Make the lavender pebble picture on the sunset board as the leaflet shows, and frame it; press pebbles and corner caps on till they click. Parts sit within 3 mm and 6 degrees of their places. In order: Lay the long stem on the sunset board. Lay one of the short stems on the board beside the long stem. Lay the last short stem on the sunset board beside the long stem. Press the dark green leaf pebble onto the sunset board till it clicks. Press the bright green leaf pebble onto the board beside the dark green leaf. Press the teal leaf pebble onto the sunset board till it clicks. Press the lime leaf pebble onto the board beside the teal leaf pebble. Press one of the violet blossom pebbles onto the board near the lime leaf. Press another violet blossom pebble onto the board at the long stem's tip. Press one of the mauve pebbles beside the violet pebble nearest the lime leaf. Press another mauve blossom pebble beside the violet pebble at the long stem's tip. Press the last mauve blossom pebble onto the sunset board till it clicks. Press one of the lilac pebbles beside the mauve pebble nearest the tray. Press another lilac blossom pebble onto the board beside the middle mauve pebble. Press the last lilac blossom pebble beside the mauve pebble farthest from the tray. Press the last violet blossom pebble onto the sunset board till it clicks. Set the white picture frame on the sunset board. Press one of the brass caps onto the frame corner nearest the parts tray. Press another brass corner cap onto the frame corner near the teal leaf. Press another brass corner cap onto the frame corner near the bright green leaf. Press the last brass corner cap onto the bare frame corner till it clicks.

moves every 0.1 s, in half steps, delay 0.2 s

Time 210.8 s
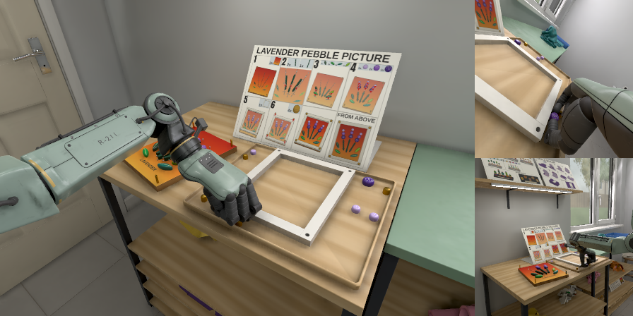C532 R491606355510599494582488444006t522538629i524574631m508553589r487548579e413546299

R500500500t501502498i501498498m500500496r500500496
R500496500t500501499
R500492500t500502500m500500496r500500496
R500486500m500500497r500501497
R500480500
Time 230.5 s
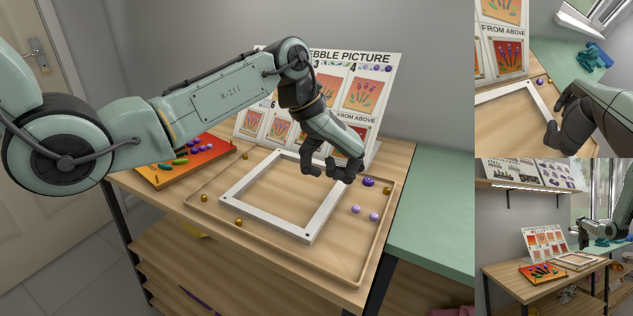C532 R544591362488599502598513482010t523536629i523577630m508552590r487548580e447537317

R538528466500498498500
R522524480500498498500
R511518491
R502514496
R500508500
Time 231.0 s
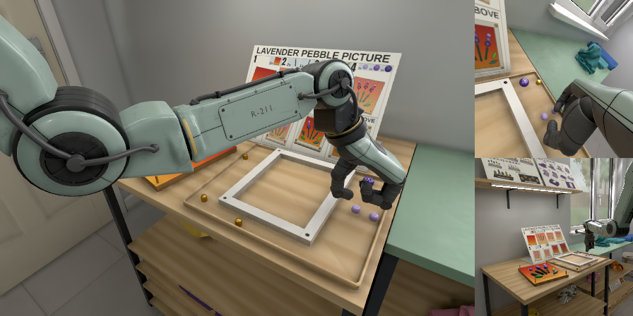C532 R554598353488599502598512484010t523536629i523577630m508552590r487548580e453535315

R500504500
R500502500
hold
hold
hold
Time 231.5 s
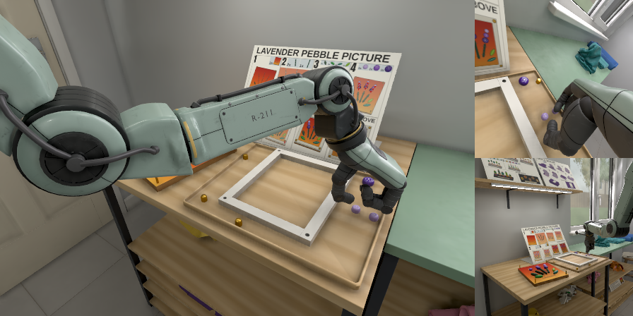C532 R554599353488599502598512484010t523536629i523577630m508552590r487548580e452535315

R503504510
R506506519
R506510515
R503516508500498500500
R502518504
R500520502500500500500
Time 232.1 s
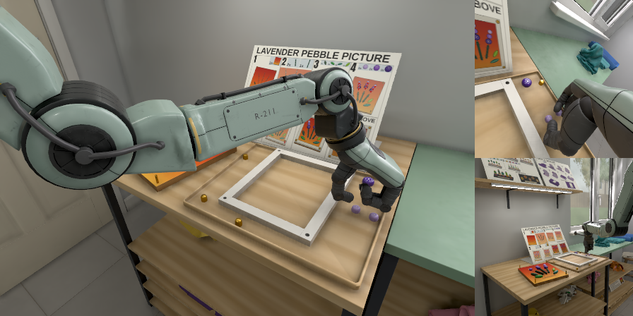C532 R555601356488599502598512484010t523536629i523577630m508552590r487548580e454534317

R500516502
R500510500
hold
R498502500
hold
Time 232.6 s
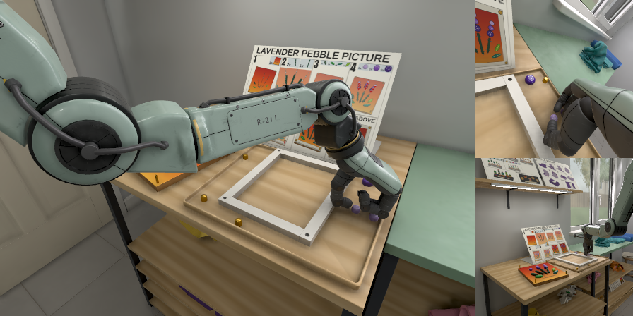C532 R555605356488599502598512485010t523536629i523577630m508552590r487548580e455534317

R500500500
Rt499501499i500499500
Rt500504499i501495500
Rt500504500
Ri500495500
Rt500502500i500495500
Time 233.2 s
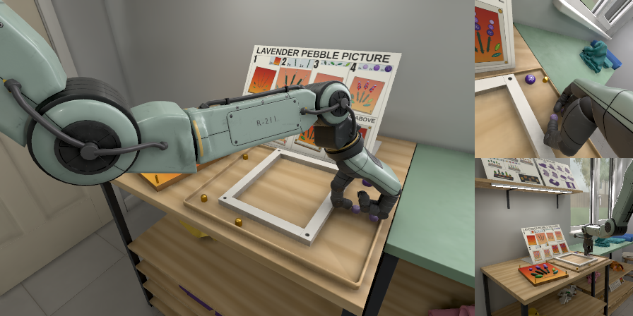C532 R555606356488599502598512485006t522538628i524574630m508552590r487548580e455534317

Ri501495500
Rt500498499i500499499
Rt500501498i500498498m500500497r500501498
Rt500503498i500498498m500499496r500500496
R500496500t500504499i500497499m500500496
